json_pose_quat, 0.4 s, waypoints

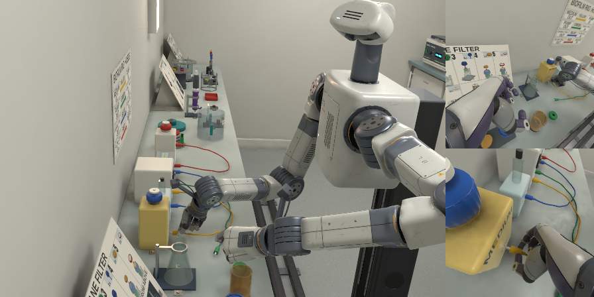R 530 -117 29, 40 22 -89, -5 -96 -26, 3, tips 18 33 107, 19 55 109, 7 46 62, -10 43 56, -23 42 51. L 379 261 243, -12 -70 -71, -99 17 0, 21, tips 17 -22 106, 17 -72 107, 6 -44 74, -10 -40 66, -21 -39 60. Base. Camera 515 1228 870, -8 -93 -37, -100 6 6
{"right": {"position": [0.530, -0.117, 0.029], "rotation": [0.123, -0.971, 0.050, -0.197], "gripper": 0.003, "thumb": [0.018, 0.033, 0.107], "index": [0.019, 0.055, 0.109], "middle": [0.007, 0.046, 0.062], "ring": [-0.010, 0.043, 0.056], "little": [-0.023, 0.042, 0.051]}, "left": {"position": [0.379, 0.261, 0.243], "rotation": [0.292, 0.596, -0.707, 0.246], "gripper": 0.021, "thumb": [0.017, -0.022, 0.106], "index": [0.017, -0.072, 0.107], "middle": [0.006, -0.044, 0.074], "ring": [-0.010, -0.040, 0.066], "little": [-0.021, -0.039, 0.060]}, "base": [0.000, 0.000, 0.000]}

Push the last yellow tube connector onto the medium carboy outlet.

{"right": {"position": [0.539, -0.117, 0.029], "gripper": 0.000, "thumb": [0.018, 0.040, 0.101], "index": [0.023, 0.038, 0.097], "middle": [0.007, 0.045, 0.063], "ring": [-0.010, 0.044, 0.055], "little": [-0.022, 0.042, 0.051]}, "left": {"position": [0.380, 0.261, 0.243]}}
